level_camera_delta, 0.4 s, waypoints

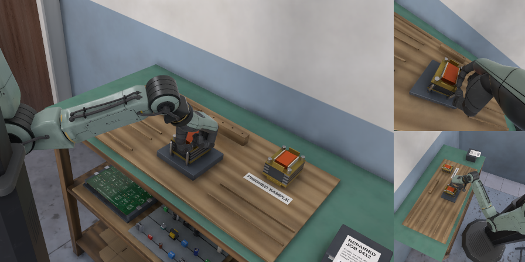R 46 655 798, 0 100 0, 78 0 62, 0, tips 23 43 128, 31 67 131, 8 52 83, -13 48 74. Base. Camera 744, 5 59 80, 100 -9 0

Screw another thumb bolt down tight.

R497501501500519500501t501515492i497486491m500500495r500501496
